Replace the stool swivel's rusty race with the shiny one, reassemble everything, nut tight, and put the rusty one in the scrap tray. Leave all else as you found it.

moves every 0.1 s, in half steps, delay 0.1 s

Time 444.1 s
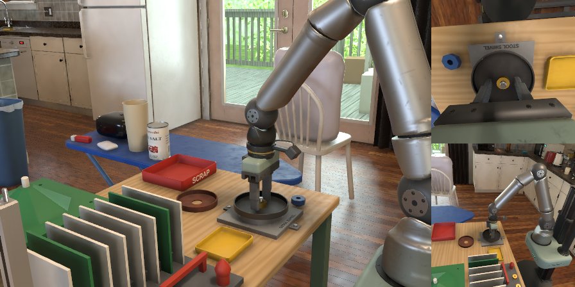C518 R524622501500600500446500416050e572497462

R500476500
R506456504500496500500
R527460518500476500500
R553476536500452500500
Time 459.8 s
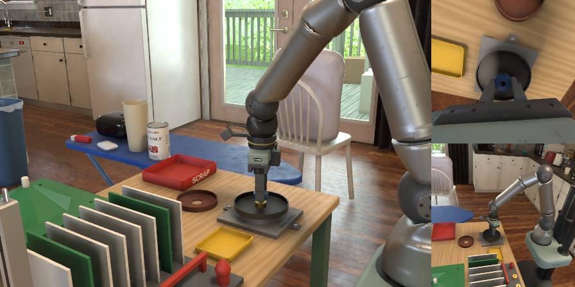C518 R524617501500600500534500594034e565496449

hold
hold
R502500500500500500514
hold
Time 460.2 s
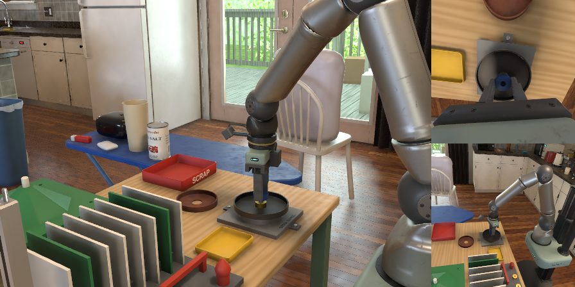C518 R524617501500600500536500593034e565496449

hold
hold
R500500500500484500500
R498500500500440500500
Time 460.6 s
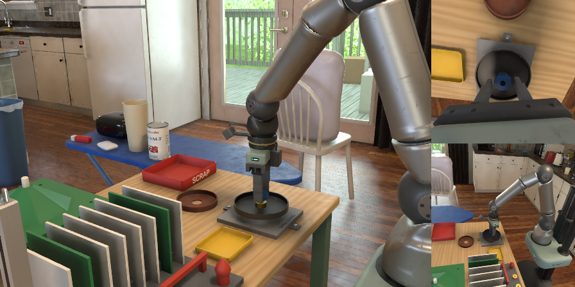C518 R524617501500600500532500595048e565496450

R498502500500404500500
R500502500500392500500
R500500500500390500500
R500498500500390500500
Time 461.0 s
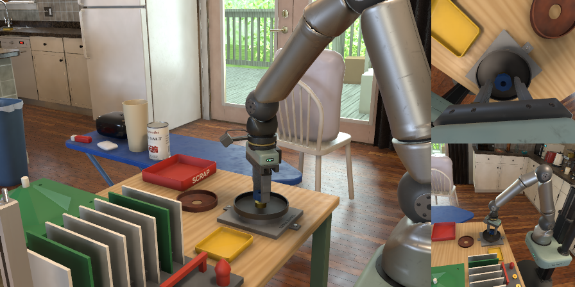C518 R524617501500600500465500594048e566496451

R500500500500390500500
R500500500500390500500
R500500500500390500500
R500500500500390500500
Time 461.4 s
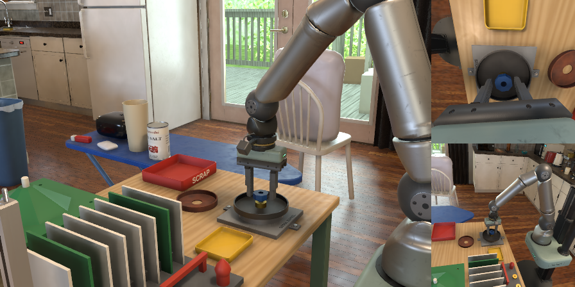C518 R524617501500600500407500536048e569496453

R500500500500390500500
R500500500500390500500
R500500500500390500500
R500500500500390500500
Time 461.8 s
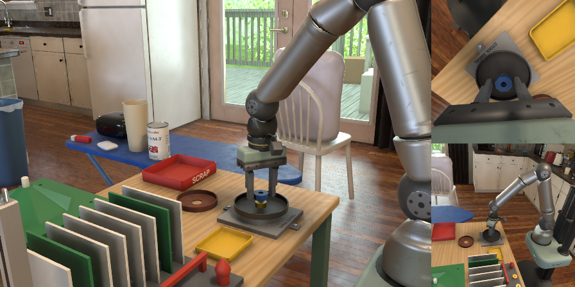C518 R524617501500600500417500445048e571495456

R500500500500390500500e513500515
R500500500500390500500
R500500500500390500500
R500500500500390500500
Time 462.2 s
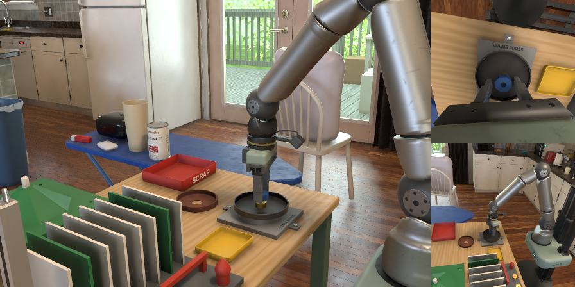C518 R524617501500600500476500403048e573495458

R500500500500390500500
R500500500500390500500
R500500500500390500500
R500500500500390500500
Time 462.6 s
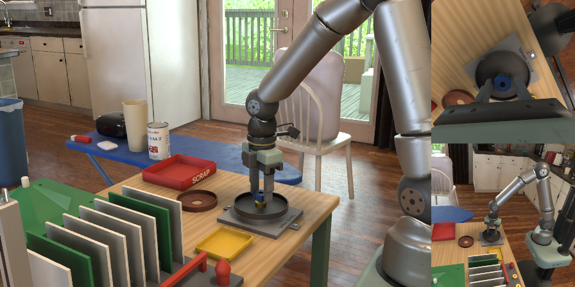C518 R524617501500600500557500418048e575496460

R500500500500390500500
R500500500502390500500
R500500500500390500500
R500500500500390500500
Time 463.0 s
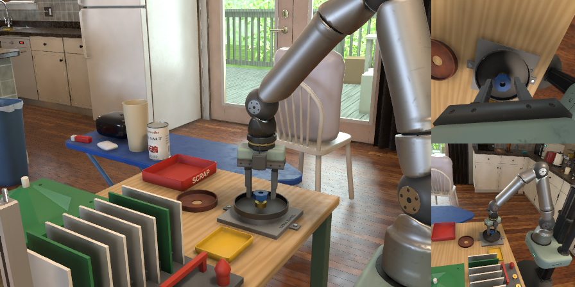C518 R524617501500600500599500488048e578496463

R500500500500408500500
R500500500500452500500
R500500500500486500500
hold
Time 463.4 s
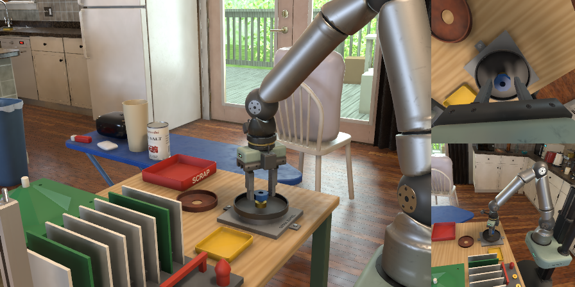C518 R524617501500600500592500540048e580496465

hold
R500500500500502500460
R500500500500502500460
R500500500500500500460
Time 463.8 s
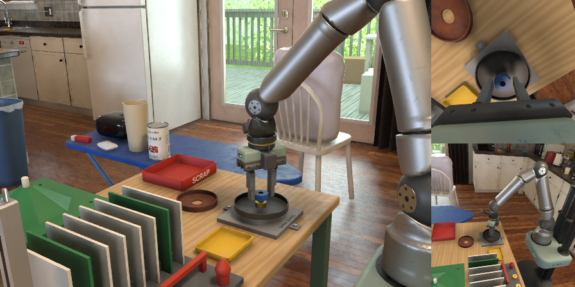C518 R524617501500600500592500540035e580496465

R502500500500500500490
R502500500500518500490
R502500500500560500490
R502500500500596500500
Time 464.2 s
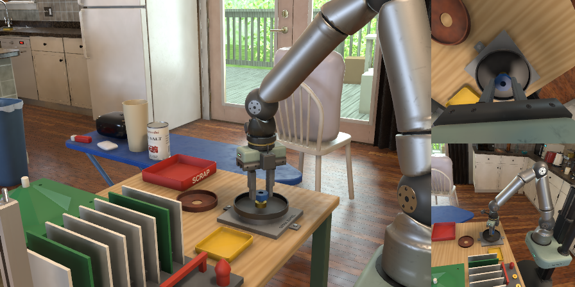C518 R524617501500600500596500529034e579496465

R502500500500610500500
R502500500500612500500
R502500500500612500500
R502500500500612500500
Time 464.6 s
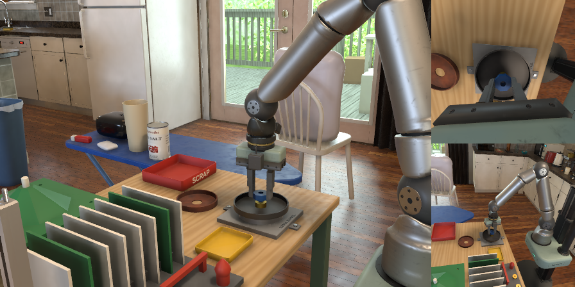C518 R524617501500600500586500450034e577496462

R502500500500612500500
R502500500500612500500
R502500500500612500500
R502500500500612500500
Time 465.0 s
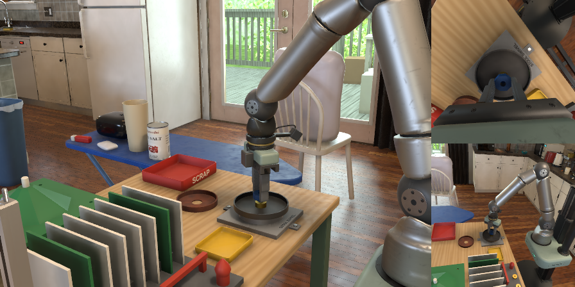C518 R524617501500600500519500402034e574496460

R502500500500610500500
R502500500500612500500
R502500500500612500500
R502500500500612500500
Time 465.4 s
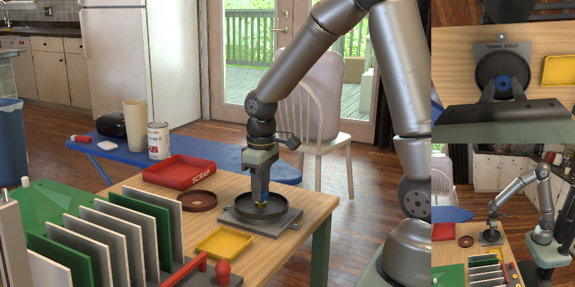C518 R524617501500600500440500420034e572496457

R502500500500612500500
R502500500500610500500
R502500500500612500500
R502500498500612500500
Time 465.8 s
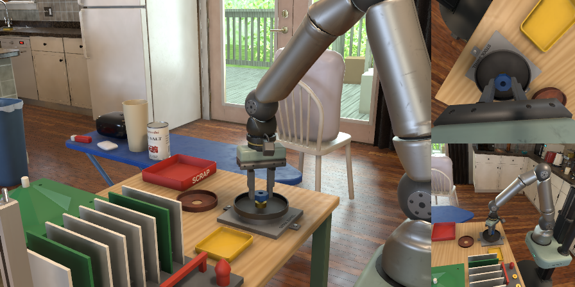C518 R524617501500600500400500503034e569496455

R502500498500612500500
R502500498500610500500
R502500498500610500500
R502500498500610500500
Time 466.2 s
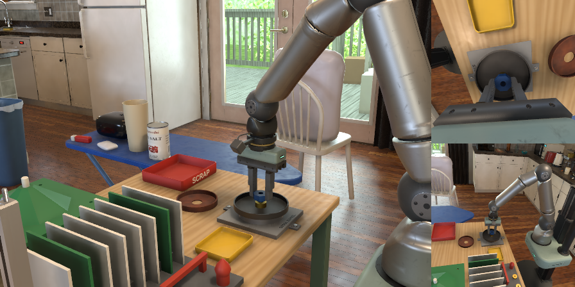C518 R524617501500600500428500570034e568496453

R502500498500612500500e494500494
R502500500500612500500
R502500500500610500500
R502500500500594500500
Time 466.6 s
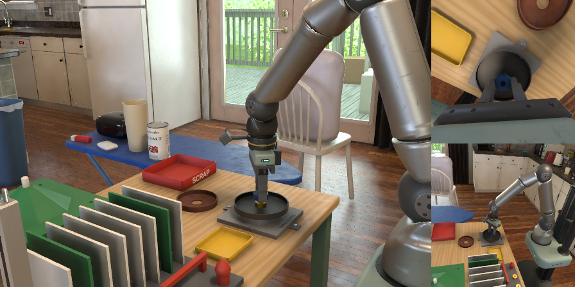C518 R524617501500600500515500599034e565496450

R502500500500550500500
R502500500500514500500
hold
hold
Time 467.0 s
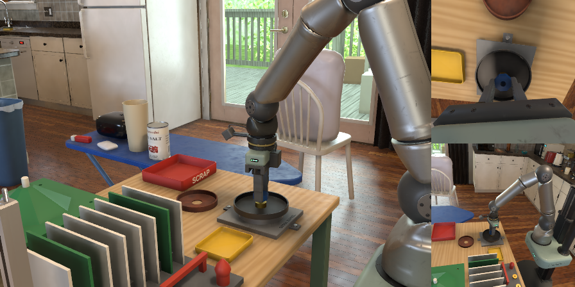C518 R524617501500600500537500593034e565496450

R502500500500500500514
hold
R500500500
hold
R500500500500482500500
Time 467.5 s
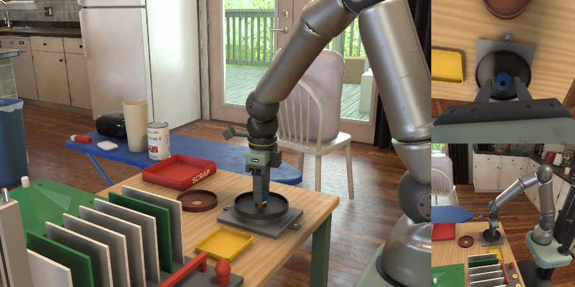C518 R524617501500600500537500593048e565496450

R500500500500438500500
R498500500500402500500
R500500500500392500500
R500500500500390500500
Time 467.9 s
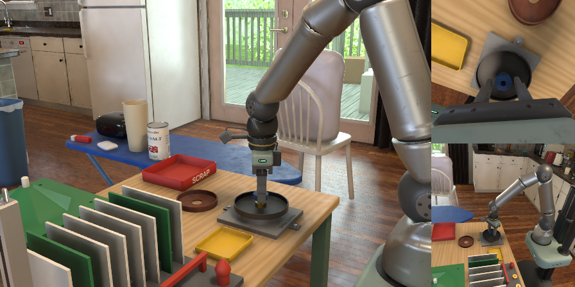C518 R524617501500600500496500600048e566496451

R500500500500390500500
R500500500500390500500
R500500500500390500500
R500500500500390500500
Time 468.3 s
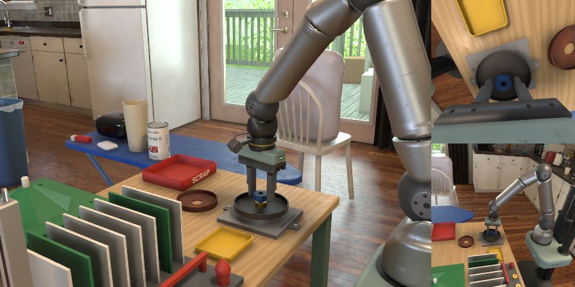C518 R524617501500600500416500555048e569495454

R500500500500390500500
R500500500500390500500
R500500500500390498500
R500498500500390498500
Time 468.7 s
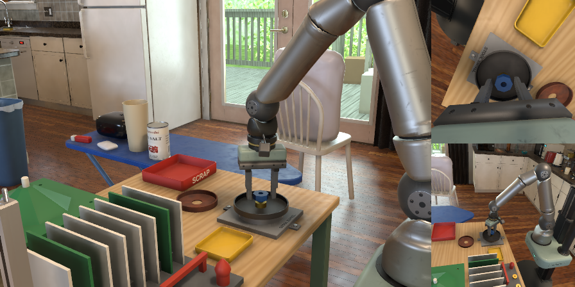C518 R524617501500600500401500484048e570495455

R500500500500390500500
R500500500500390500500
R500500500500390500500
R500500500500390500500
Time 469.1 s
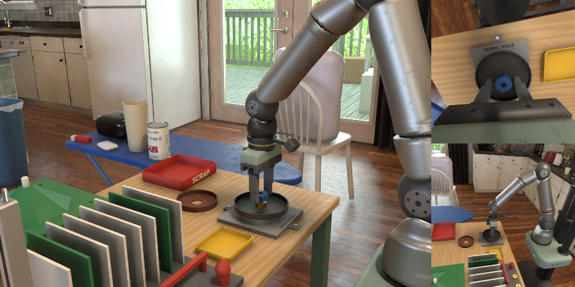C518 R524617501500600500447500415048e572495457

R500500500500390500500
R500500500500390500500
R500500500500390500500
R500500500500392500500
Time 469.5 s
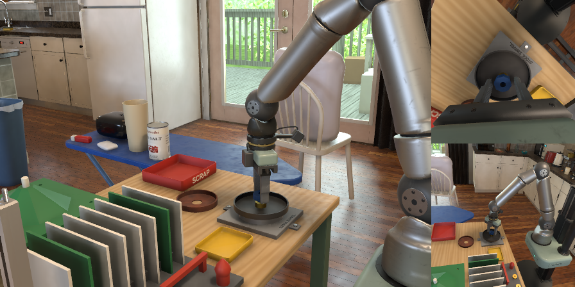C518 R524617501500600500528500404048e574495460

R500500500500390500500
R500500500500390500500
R500500500500390500500
R500500500500390500500e517504519
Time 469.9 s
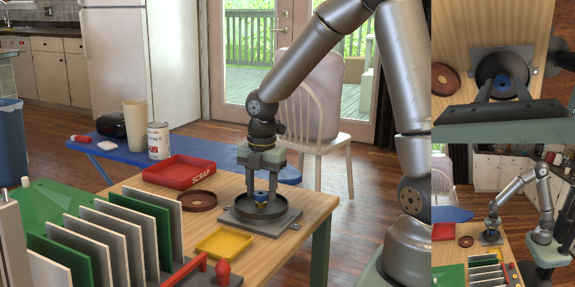C518 R524617501500600500590500457048e577496462

R500500500500390500500
R500500502500408500500
R500500500500452500500
R500500500500486500500
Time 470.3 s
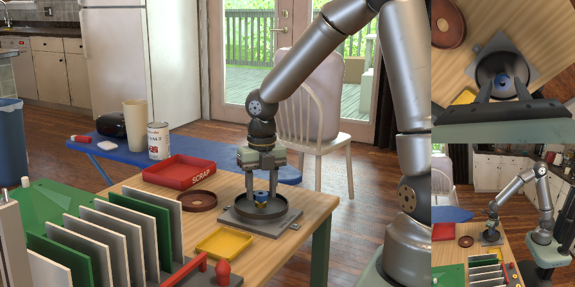C518 R524617501500600500594500534048e580496466

hold
hold
R500500500500502500460
R500500500500502500460
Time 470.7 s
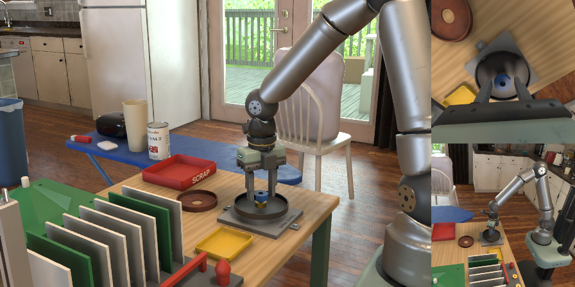C518 R524617501500600500592500540048e580497466

R500500500500500500461
hold
R502500500500518500500
R502500500500562500500
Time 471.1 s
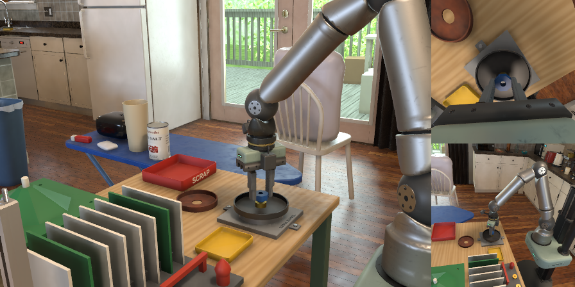C518 R524617501500600500592500538034e580496466

R502500500500596500500
R502500500500608500500
R502500500500612500500
R502500500500612500500
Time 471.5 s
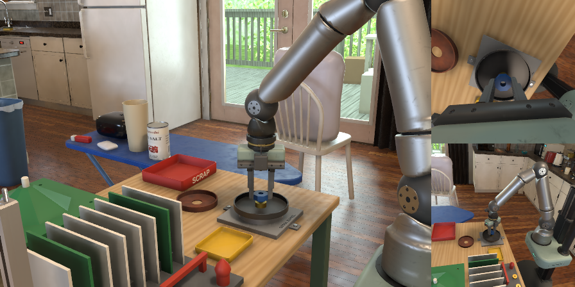C518 R524617501500600500598500480034e578496463

R502500500500612500500
R502500500500612500500
R502500500500612500500
R502500500500612500500
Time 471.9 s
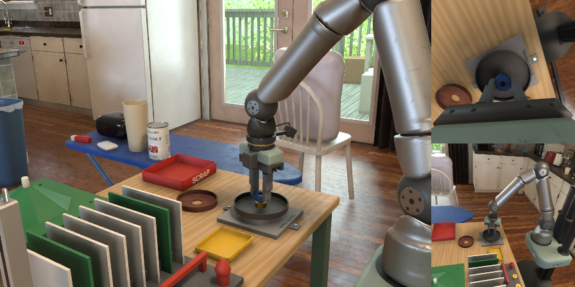C518 R524617501500600500540500409034e574496460

R502500500500612500500
R502500500500614500500
R502500500500612500500
R502500500500612500500
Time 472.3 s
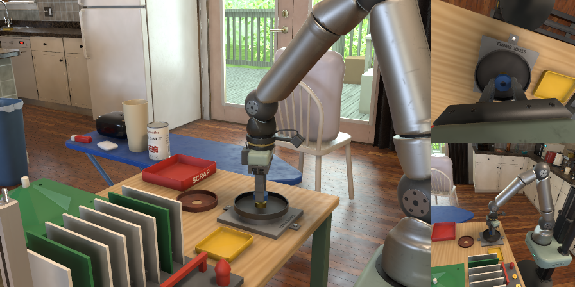C518 R524617501500600500458500409034e572496458

R502500500500612500500
R502500500500612500500
R502500500500612500500
R502500500500612500500
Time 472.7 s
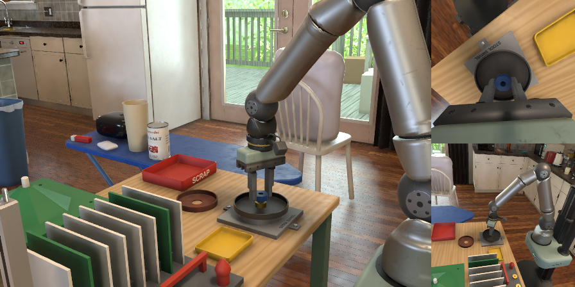C518 R524617501500600500404500471034e570496456

R502500500500612500500
R502500500500612500500
R502500500500610500500
R502500500500610500500
